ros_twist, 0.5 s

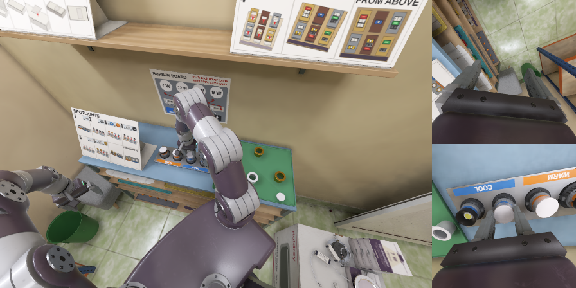R 460 -267 76, -1 0 -100, 80 60 0, 41. L 536 229 129, 0 0 -100, 0 100 0, 94. Base. Head -42 53. Camera -1 -50 816, 45 -41 -80, -67 -74 0

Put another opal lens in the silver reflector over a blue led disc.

right_twist: {linear: {x: 0.000, y: 0.001, z: 0.002}, angular: {x: 0.00, y: 0.00, z: 0.00}}
right_gripper: {position: 0.055}
left_twist: {linear: {x: 0.000, y: 0.000, z: 0.000}, angular: {x: 0.00, y: 0.00, z: 0.00}}
left_gripper: {position: 0.094}
cmd_vel: {linear: {x: 0.000, y: 0.000}, angular: {z: 0.000}}
head: {pan: 0.00, tilt: 0.00}
